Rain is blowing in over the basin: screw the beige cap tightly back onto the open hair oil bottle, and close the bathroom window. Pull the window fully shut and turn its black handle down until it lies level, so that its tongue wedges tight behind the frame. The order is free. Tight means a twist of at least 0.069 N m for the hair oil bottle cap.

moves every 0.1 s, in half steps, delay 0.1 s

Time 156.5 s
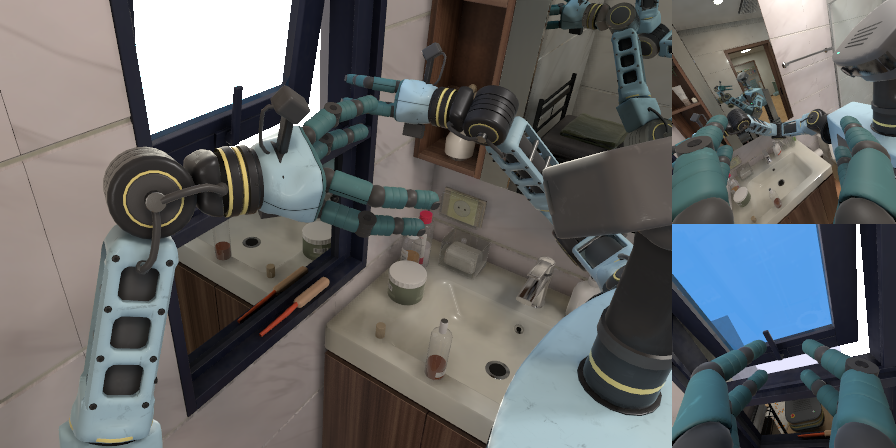C533 R508580471414505551549533580036t519474630i519527630m481527630r481474630e613632446 L514560371591507542538530413112t519566631i519434631m481434631r481566631e458624313

R343526502514532479500
R345528497524528476500e378430491
R352532502532524474500e415376497
R363532515536522474500e440344493
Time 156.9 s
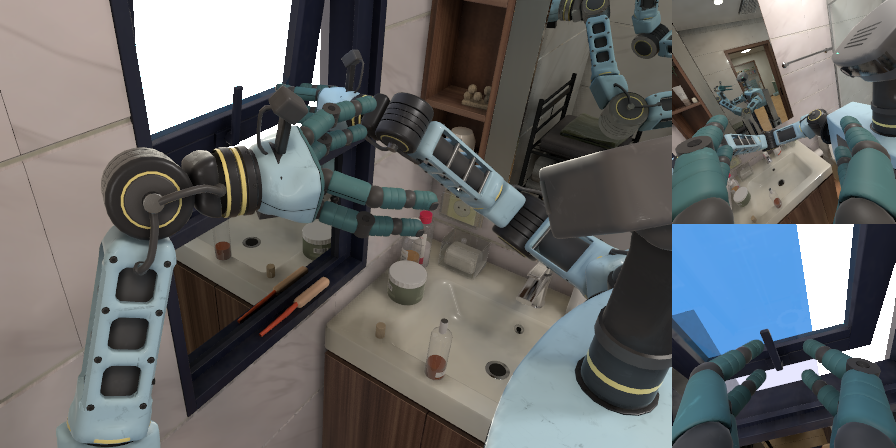C533 R481586473425511565566521573039t519472631i519527630m481527630r481472631e586627446 L514560370591507542538530413112t519566631i519434631m481434631r481566631e458624313

R390526535535518480500e438360480
R421514548525512487500e446406474
R444504549
R460500544
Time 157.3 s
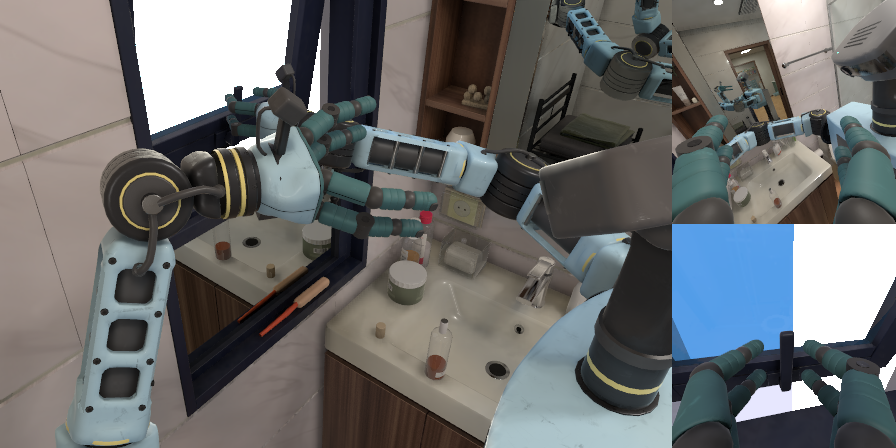C533 R463590478432507573573501568040t519472631i519527630m481527630r481472631e576605444 L514560370591507542538531413112t519566631i519434631m481434631r481566631e458624313

R473500534
R486500521
R496498509
hold
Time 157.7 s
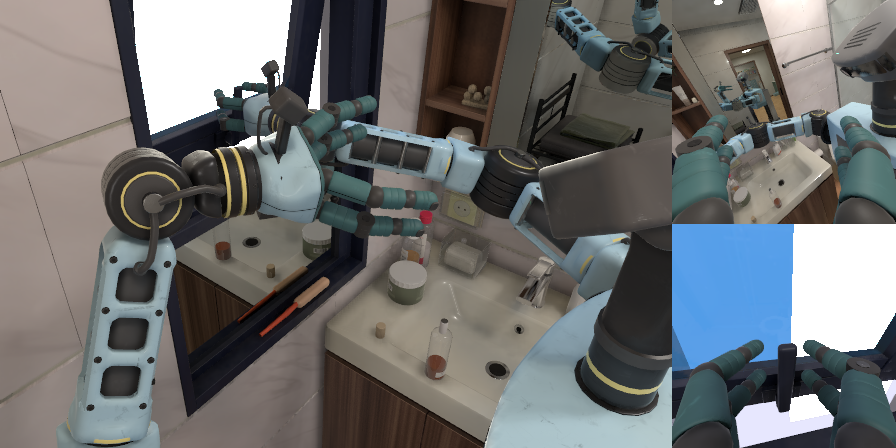C533 R458590483432507573574500568040t519472631i519527630m481527630r481472631e570603441 L514560370591507542538530413112t519566631i519434631m481434631r481566631e458624313

R502498499
hold
Rt500504501i500496501m500496501r500506500
Rt500512501i500489501m500489501r500513500
Rt500512500r500513500
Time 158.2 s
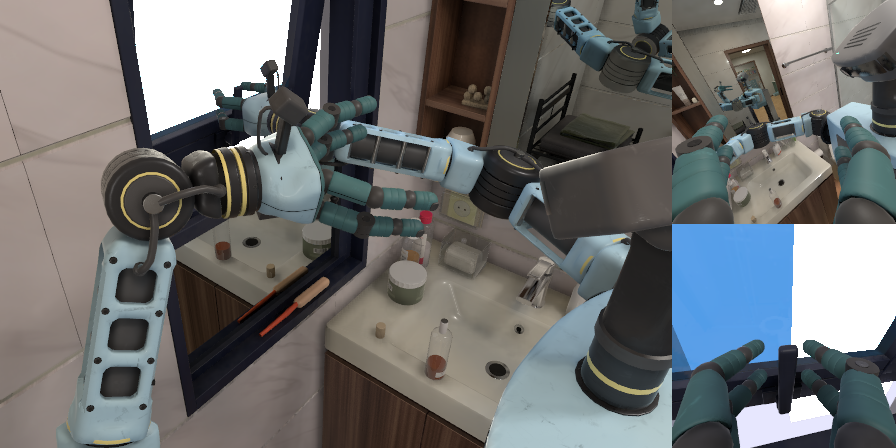C533 R457590483432507573573500568032t519476632i519524631m481524631r481477632e570603441 L514560370591507542538531413112t519566631i519434631m481434631r481566631e458624313

Rt500512500i500488500m500488500r500512500
Rt500509497i500488496m500488496r500512496
Rt500518491i500473486m500473486r500526486
R504498495t500524486i500465476m500462475r500536475
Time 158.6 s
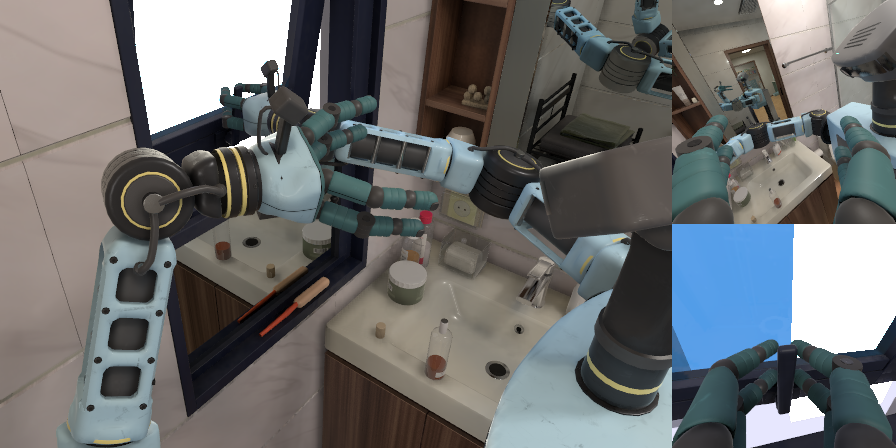C533 R458590484432507573574500568004t519492629i519511630m481514630r481487631e570603441 L514560371591507542538530413112t519566631i519434631m481434631r481566631e458624313

R516498483t500515491i500472482m500468481r500532479
R533498467t500511494i500478487m500473484r500530481
R553498450m500473484
R570498439r500530481
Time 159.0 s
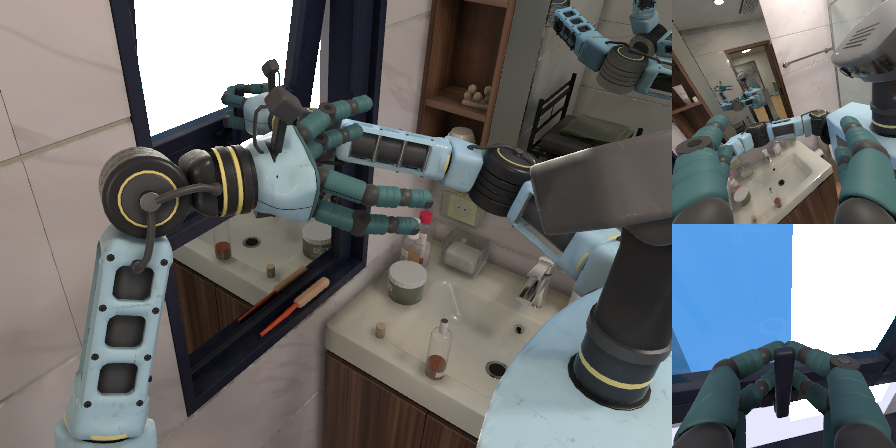C533 R459591484433507574574500567000t519494627i519508628m481512629r481488630e571603441 L513560372591507542538530413112t519566631i519434631m481434631r481566631e458624313

R578496433 L511496490
R579494432
R571492438r500527484
R562492445
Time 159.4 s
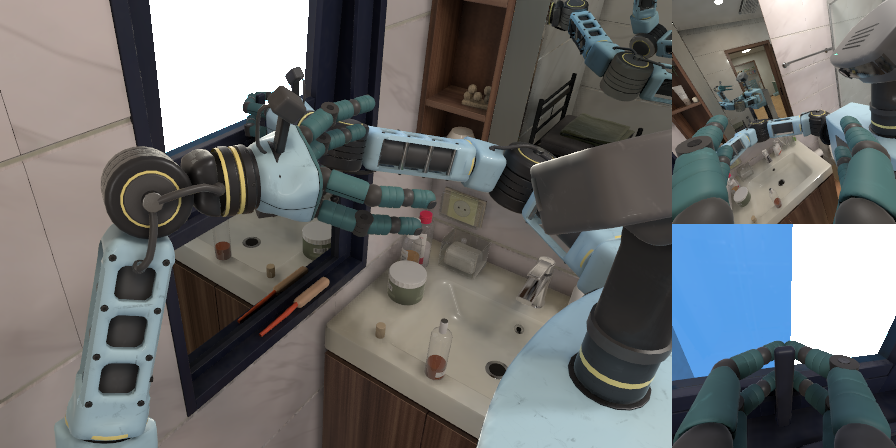C533 R469591476433507574574500567000t519494627i519508628m481510629r481491629e580604445 L514560371591507542538530413112t519566631i519434631m481434631r481566631e458623313

R552492453m500476486r500524486
R545492456t500510495i500480488m500477487r500522487
R535494464
hold
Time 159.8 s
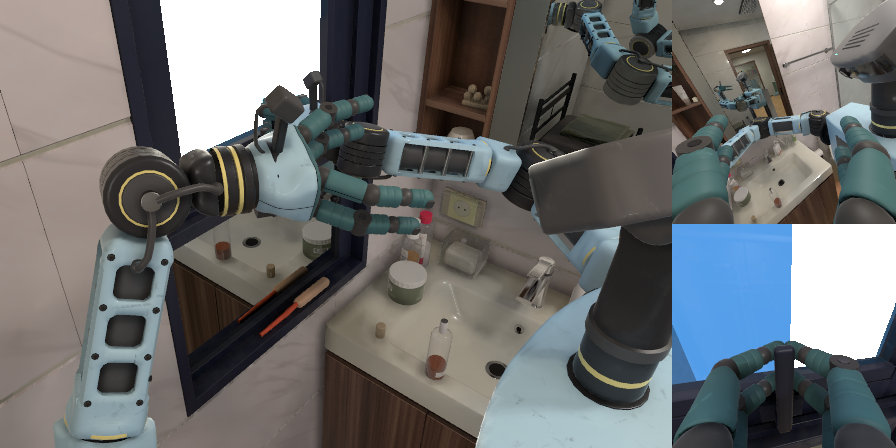C533 R476590471433507574574500567000t519494627i519508628m481509629r481492628e586604447 L513560371591507542538530413112t519566631i519434631m481434631r481566631e458623313

hold
Rt500509495i500481489m500479488r500521488
hold
Ri500482490m500480489r500520489
R522496473t500505497i500490494m500488494r500512494
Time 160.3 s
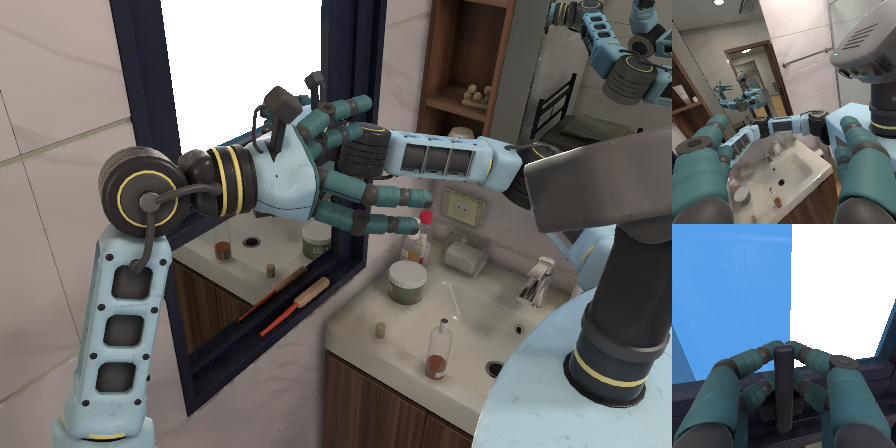C533 R476590471433507574574500567000t519493628i519508628m481509629r481492629e587604447 L513560372591507542538530413112t519566631i519434631m481434631r481566631e458623313

R525496471t500501500i500499500m500499500r500501500
R531496473496498505500t500499500i500502500m500502500r500498500
R535496482486498512500t500497499i500503499m500503499r500497499
R535496498475500522500t500496499i500504499m500504499r500496499
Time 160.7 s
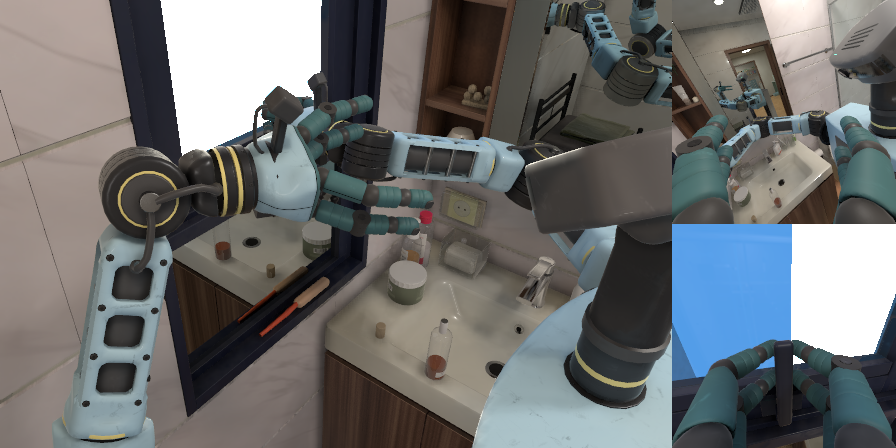C533 R477591470433508573574501568010t519487630i519513630m481515631r481486631e588604447 L513560371591507542538530413112t519566631i519434631m481434631r481566631e458623313

R533498512466500526500t500497500i500505500m500505500r500497499
R528506528461500529500t499498500i500507501m500505500r500495500
R526512541459500530500i500505502m500503501r500495500e528514506
R526514545458502531500t500502499i500502501r500498500 L502502512
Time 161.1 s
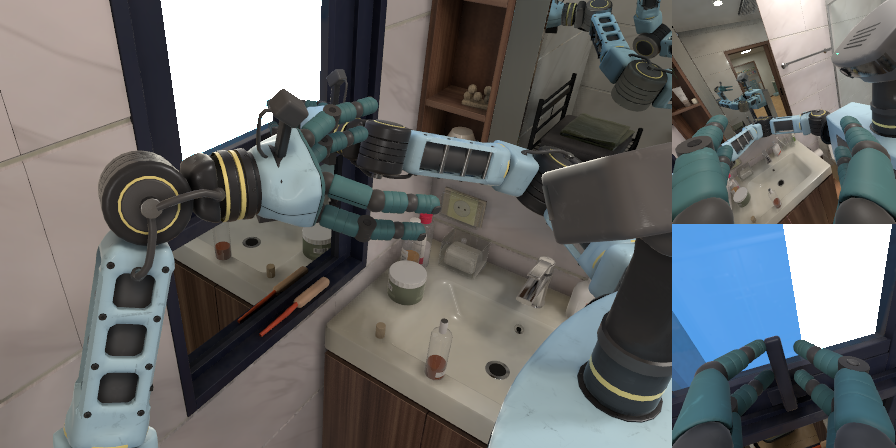C533 R481590469430511571571523566029t518473632i519519630m481520630r481480631e591606448 L514560369591507542538531413112t519566631i519434631m481434631r481566631e458623313

R527518547458502531500t501511498i500491498m500491498r500510498
R526520545458502531500t501522494i500477491m500477491r500524491 L506500508
R524524542458502531500t500533487i500465480m500465480r500538480
R524528537457502529500t500531486i500469479m500469479r500538476
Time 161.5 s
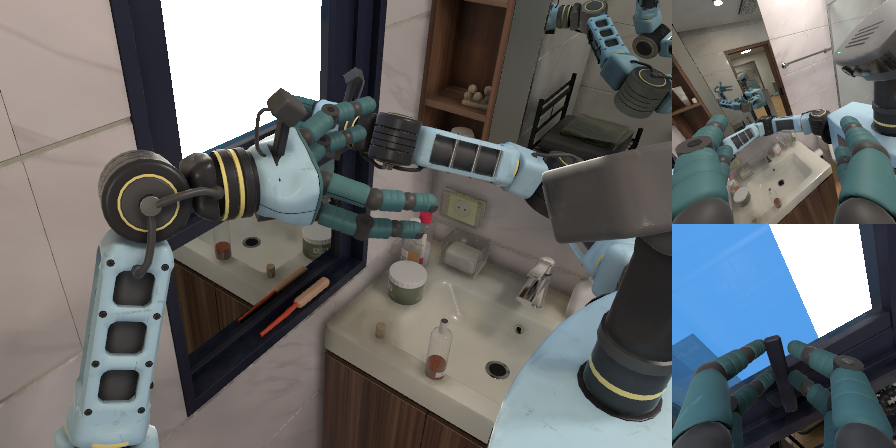C533 R484592474428514568564549559013t519478631i519507627m481509627r481485630e595609449 L514560370591507542538531413112t519566631i519434631m481434631r481566631e458624313

R523532535457502529500t500522491i500486492m500480489r500529484
R522536534457502529500t500516495i500496499m500488495r500521491
R518540531457502529500t500509497i500503502m500496498r500512495
R517542527457500529500t500506499i500507504m500501500r500508497
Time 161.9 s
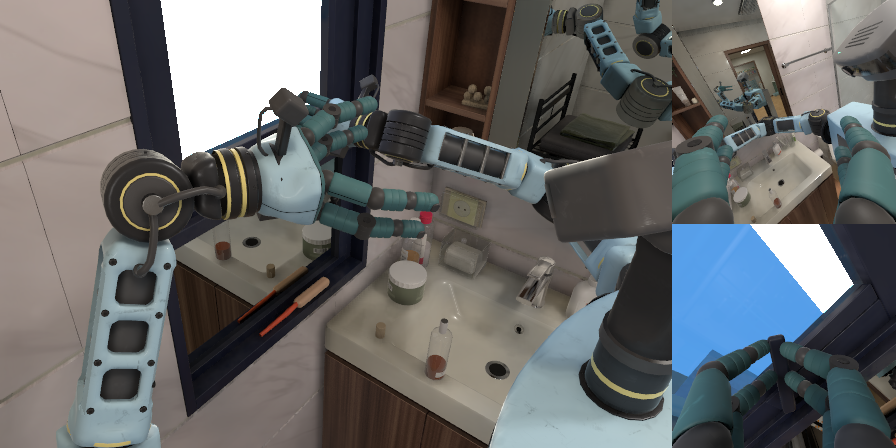C533 R488595478426517565554571544009t519480630i519504625m481508627r481485630e599613449 L514560370591507542538531413112t519566631i519434631m481434631r481566631e458624313

R514546527457500529500t500504499i500509504m500503501r500505498
R513548525457500529500t499502500i500511505m500505502r500503499
R509548522457500529500t499502500i500509504m500506503r500502500
R509550522458500528500t499503500m500506502
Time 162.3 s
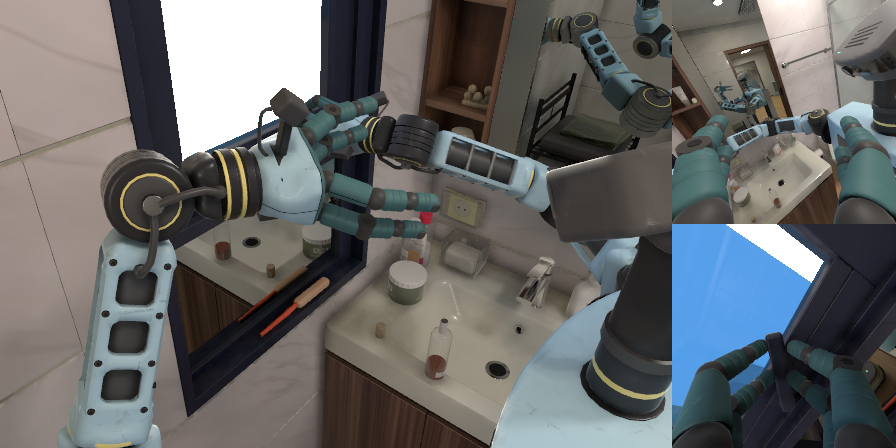C533 R490600481422518560540588526020t519476631i519513629m481511628r481482630e604617449 L514560370591507542538531413112t519566631i519434631m481434631r481566631e458624313

R507550519458500528500t500506499i500499499m500501500r501507498
R507552517457500527500t500510497i500494497m500496498r501512496e521522496
R504554516456500528500t500512497i500492497m500493497r501515495e518522495
R502552512457500527500t500512497i500492497m500492497r501517494
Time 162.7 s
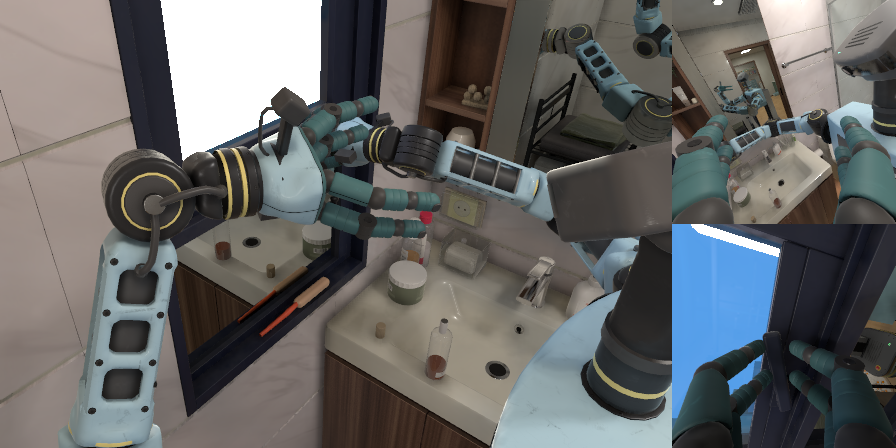C533 R491606483419517556524597505020t518475631i519512628m481513629r481480631e607621449 L514560370591507542538531413112t519566631i519434631m481434631r481566631e458624313

R502550508461500525500
R500544504469502518500t500507498i500499499m500499499r501512496
R499532503480502510500t500504499i500502500m500503501r501509497
Rt500502499i500504501m500506502r501507498
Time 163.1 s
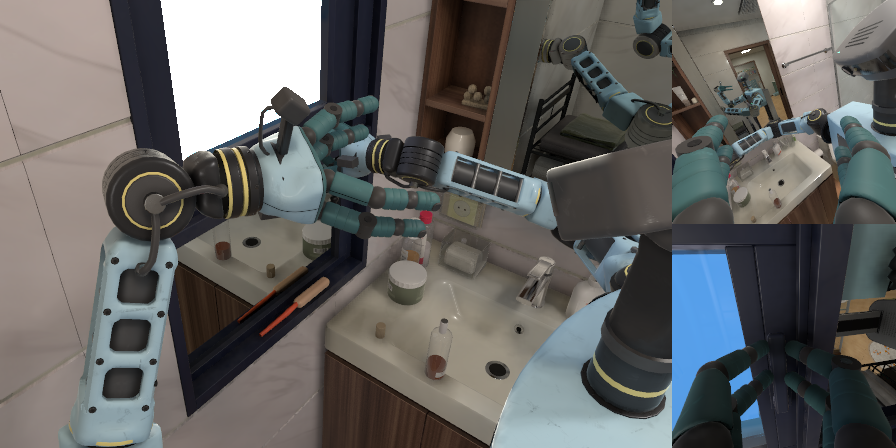C533 R491612483416516552510598486015t518478630i519509627m481508627r481480630e610625448 L514560370591507542538531413112t519566631i519434631m481434631r481566631e458624313

Rt500505499
Rt500509498i500499500m500499500r500512497
Rt500515496i500491496m500491496r500520493
R498514505i500489495m500488495 L500502504t500495500i500505500m500505500r500495500
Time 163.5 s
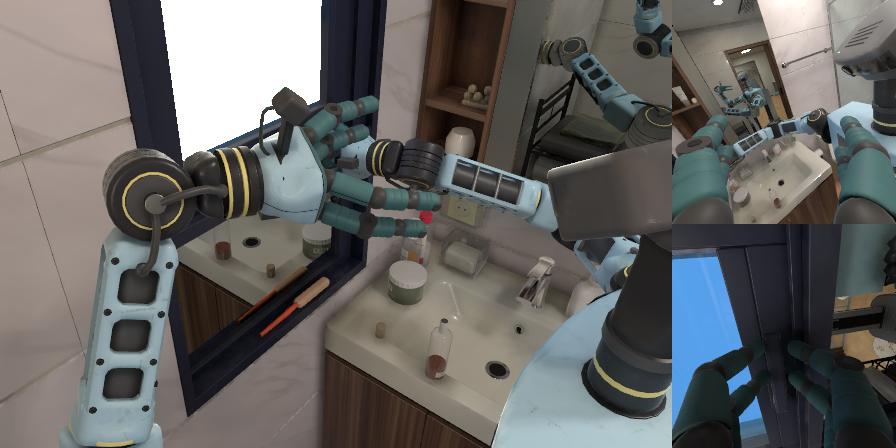C533 R491612483416516552509598484020t518475631i519511628m481512628r481478631e610626448 L514560370591507542538531413112t519566631i519434631m481434631r481566631e458624313

R500500504503500494500t500505499i500498499m500498499r500507498 L508518516491500496500t500488500i500512500m500512500r500488500
R503486501511500487500t500498501i500506503m500507503r500498501 L519538533477498490500t500488500i500512500m500512500r500488500
R510482497511500487500t500498500 L531554551455496478500t500489500i500511500m500511500r500489500
R517484489 L543558561435496471500t500489500i500511500m500511500r500489500
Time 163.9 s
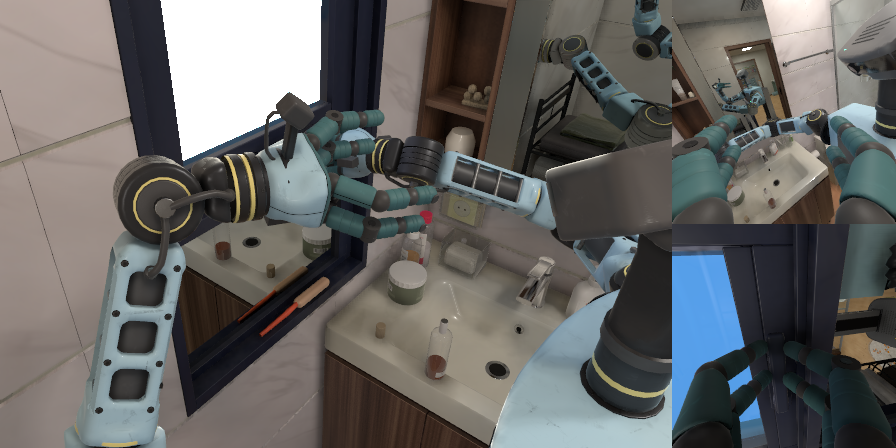C533 R491611483417517552512598487017t518476631i519509627m481508627r481479631e610625448 L516563373591507542539523411093t519554631i519445631m481445631r481555631e458625313

R527486479t500501500r500499500 L551552564422496466500t500489500i500511500m500511500r500489500
R536486470504500498500t500503500i500500499 L557546563412498465500t500490500i500511500m500511500r500489500
R542488469507498492500t500502500i500506501m500507501 L556542561408496467500t500493500i500512500m500512500r500488500
R542488472516494483500i500509502m500508502 L552542561406496466500t500498500i500502500m500502500r500498500
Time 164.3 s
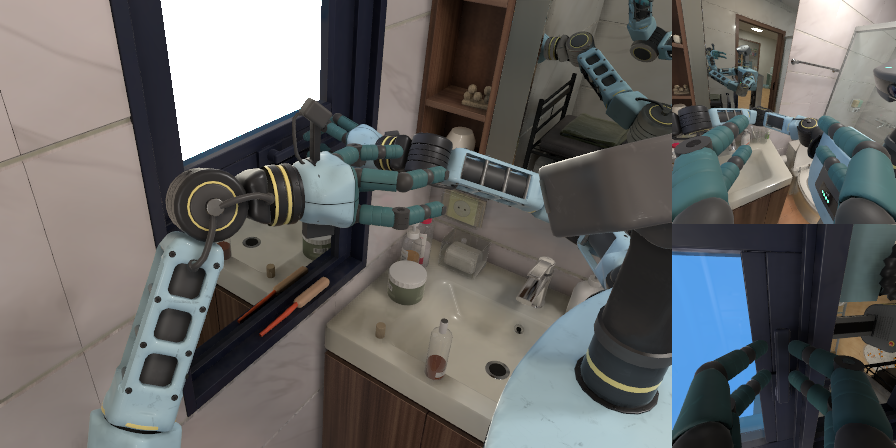C533 R495609481417518553515598490019t518477631i519512628m481513629r481478631e613623448 L524572384591508540540475412068t519541631i519457631m481457631r481543631e459626314

R534496482526486468500i500509502m500508502 L547546559407492465500t500490499i500514499m500514499r500486499
R525504492536480457500m500506501 L542552559407488465500t500500499i500499500m500499500r500501500
R521512501541474449500i500504501m500504501r500499500 L538560557408484462500t500502500
R520520503544470446500 L537568553410480461500
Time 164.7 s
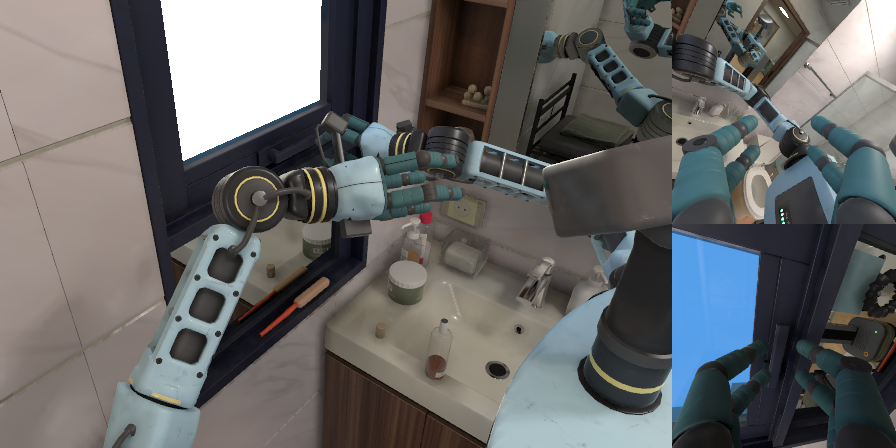C533 R501609478417525550532594506028t518477631i519521630m481521630r481478631e619620447 L532580395592511538534428440056t519537631i519464631m481464631r481536631e460623318

R522526507541464445500 L533576550413476458500e496496493
R522534507538460444500e509476500 L532582549416474456500
R523540510537458445500 L529588548417472453500
R526546511535454446500 L528594549420470449500
